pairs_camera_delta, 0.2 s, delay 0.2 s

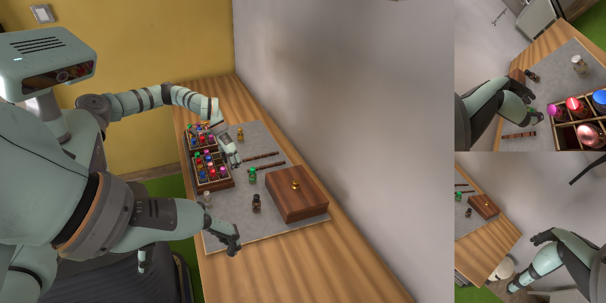R -46 119 278, 7 77 64, 96 -22 16, 81, tips 13 -10 103, 18 89 104, 3 90 105. L 8 43 845, 8 75 65, -64 -46 61, 28, tips 13 -19 104, 18 -59 105, 3 -60 106. Base. Camera 685, -7 -77 -64

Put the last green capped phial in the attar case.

R: position x=+1 y=+0 z=+0 | L: position x=+73 y=-1 z=-1 rotation rx=-2.0 ry=-10.8 rz=-8.1 grip=+1 thumb thumb_x=+0 thumb_y=+0 thumb_z=+0 | base forward=+0 left=+0 turn_left=+0.0
